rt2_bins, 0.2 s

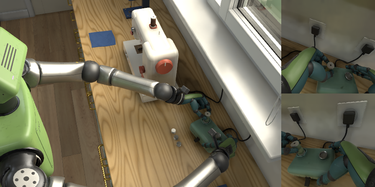R 757 -104 44, 0 69 -72, 100 0 0, 96, tips 15 -12 123, 21 107 123, 4 106 124, -13 104 122, -28 101 104. L 755 -1 99, 35 -68 -65, -89 -46 1, 9, tips 15 -30 124, 15 -64 125, 6 -45 62, -10 -43 56, -22 -41 51. Camera 210 -652 1144, 23 62 -75, 94 -35 0

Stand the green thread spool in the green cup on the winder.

0 128 128 128 128 128 128 16 128 128 128 128 128 128 128 128 128 128 128 128 128 128 128 128 128 128 128 128 128 255 128 129 128 127 126 128 128 128 128 128 128 128 128 128 128
